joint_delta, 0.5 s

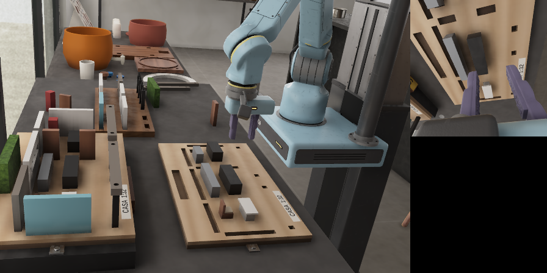R joints -56 34 -14 102 -4 53 112, 414 370 135, 0 0 -100, -100 -1 0, 34. Torso joints 497. Base. Camera 719 1223 508, -24 -89 -40, -97 22 11

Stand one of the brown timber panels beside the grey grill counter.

R579402486691522393419500 B500500500
